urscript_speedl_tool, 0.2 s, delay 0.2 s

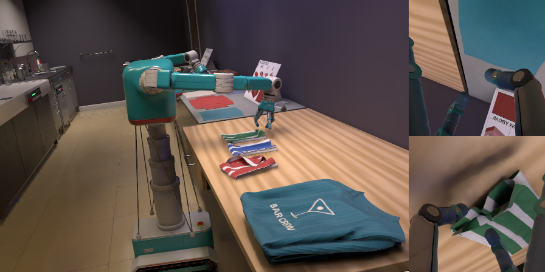R 240 509 1790, -29 95 -7, -93 -30 -21, 33, tips 0 -23 123, 93 0 111, 0 23 123, -94 0 110. L -5 356 2330, 48 83 -29, -71 56 43, 30, tips 0 22 123, 92 0 112, 0 -22 123, -96 0 109. Base. Camera 1357, -3 29 96, 99 11 0

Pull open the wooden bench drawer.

speedl(in_tool([0.006, 0.019, -0.103, 0.45, 0.00, -0.01]), a=5) # right
rq_move(180) # right
set_thumb([0.000, -0.005, 0.000]) # right
set_index([-0.005, 0.000, 0.005]) # right
set_middle([0.000, 0.006, 0.000]) # right
set_ring([0.000, 0.000, 0.000]) # right
speedl(in_tool([0.000, 0.000, 0.000, 0.00, 0.00, 0.00]), a=5) # left
rq_move(195) # left
set_thumb([0.000, 0.000, 0.000]) # left
set_index([0.000, 0.000, 0.000]) # left
set_middle([0.000, 0.000, 0.000]) # left
set_ring([0.000, 0.000, 0.000]) # left
set_base([0.000, 0.000, 0.00])
